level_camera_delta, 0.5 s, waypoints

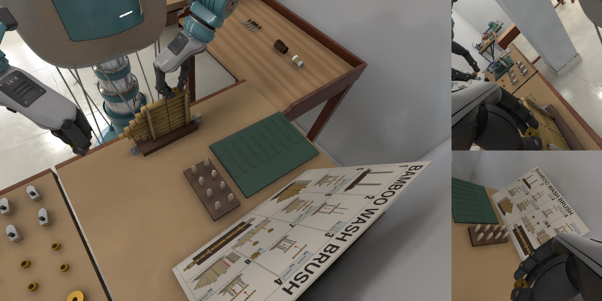R -221 367 242, 0 100 0, 92 0 -40, 10, tips 15 32 124, 24 56 126, 6 58 126. L -82 429 447, 1 100 1, 78 -1 63, 10, tips 16 -34 124, 23 -58 125, 6 -60 125. Base. Camera 586, 7 84 54, 100 -9 0

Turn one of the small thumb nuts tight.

R500499500500500500490t501510497i499495498m500495498 L500500500500604500490t499491497i499503499m500505498
